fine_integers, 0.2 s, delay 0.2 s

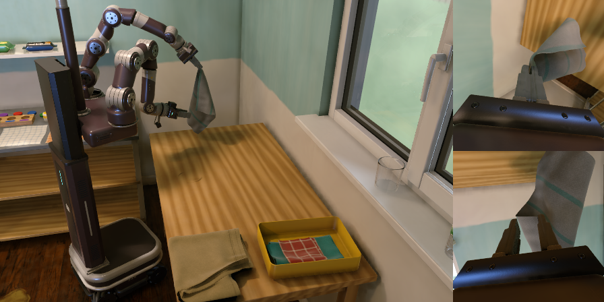R 441 -106 217, 92 -12 -37, 11 99 -3, 33. L 553 -67 441, 62 -16 -77, -72 27 -64, 3. Base. Camera -583 -1749 1074, 54 69 -49, 79 -61 1
44132,-10589,21702,921,19456,-1040,3324,55349,-6741,44070,-15068,21175,-7148,256,0,0,0

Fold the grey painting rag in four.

46519,-8643,23459,2920,19070,-2410,3324,55352,-6743,44074,-15064,21173,-7161,435,-1,14,2
